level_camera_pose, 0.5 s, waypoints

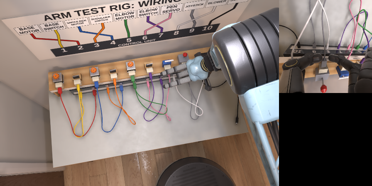R 229 1019 405, -26 96 13, -93 -21 -29, 16, tips 0 -21 157, 30 124 158, 0 19 160, -30 119 162. Base. Camera 1157, 0 96 30, 100 0 0
R557755351474596513407479471016t500500500i500500500m500500500r500500500 B500500500

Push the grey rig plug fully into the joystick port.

R557755351474596513407479471005t500505500m500494500r500506494
